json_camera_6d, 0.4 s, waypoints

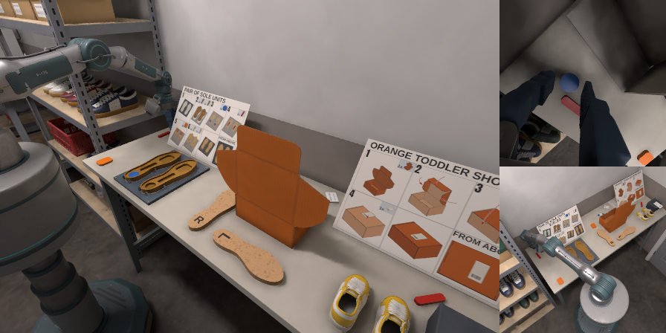R -410 -207 1360, 12 92 38, -12 40 -91, 46. Base. Camera 613, 1 -84 -54
{"arm": {"position": [-0.410, -0.207, 1.360], "rotation": [0.985, -0.061, -0.158, -0.122, 0.395, -0.910], "gripper": 0.046}, "base": [0.000, 0.000, 0.000]}

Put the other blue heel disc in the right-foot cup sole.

{"arm": {"position": [-0.407, -0.187, 1.374], "rotation": [0.985, -0.061, -0.158, -0.122, 0.395, -0.910], "gripper": 0.046}, "base": [0.000, 0.000, 0.000]}
